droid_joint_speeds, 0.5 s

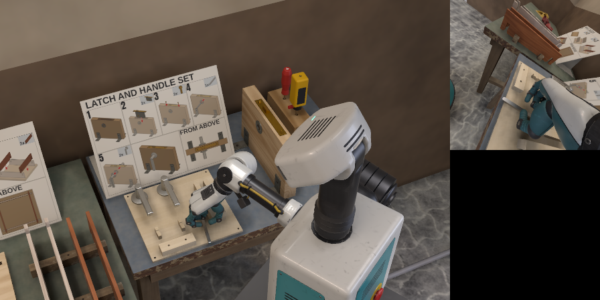R joints 11 15 91 44 -78 -51, 461 -240 22, 0 0 -100, 63 78 0, 8, tips 17 30 106, 18 64 108, 6 44 75, -10 40 66, -21 39 59. Torso joints 401. Base. Camera -276 672 1498, 42 -57 -71, -81 -59 0

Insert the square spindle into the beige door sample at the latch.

[0.01, -0.03, -0.15, 0.00, 0.10, -0.10, 0.91, 0.000, 0.000, 0.000, 0.000, 0.000, 0.000, 0.000, 0.000, 0.000, 0.000, 0.000, 0.000, 0.000, 0.000, 0.000, 0.000, 0.000, 0.000, 0.000]
